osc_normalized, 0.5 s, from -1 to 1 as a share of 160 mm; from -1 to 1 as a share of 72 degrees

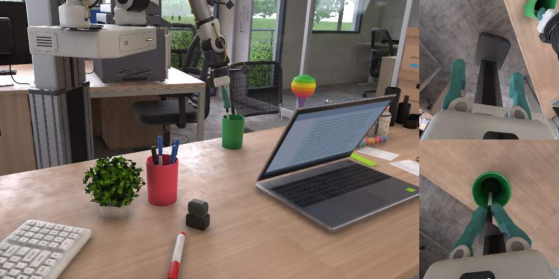R 468 -29 893, 27 -2 -96, 13 -99 5, 7. L 351 121 1106, 0 0 -100, 0 -100 0, 72. Camera 651 -1212 1171, -19 93 -32, 98 21 3

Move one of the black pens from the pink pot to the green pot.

[0.002, -0.002, -0.049, -0.001, 0.002, 0.000, 0.22, 0.000, 0.000, 0.000, 0.000, 0.000, 0.000, -1.00]
